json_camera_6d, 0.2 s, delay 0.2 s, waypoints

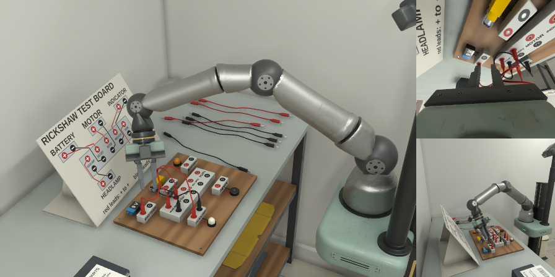R -170 131 1505, 10 99 6, 99 -11 13, 24. Camera 1048, -2 -83 -56
{"arm": {"position": [-0.170, 0.131, 1.505], "rotation": [-0.136, -0.042, 0.990, 0.986, -0.106, 0.131], "gripper": 0.024}}

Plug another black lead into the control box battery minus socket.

{"arm": {"position": [-0.121, 0.112, 1.533], "rotation": [0.088, -0.208, 0.974, 0.996, 0.034, -0.083], "gripper": 0.024}}
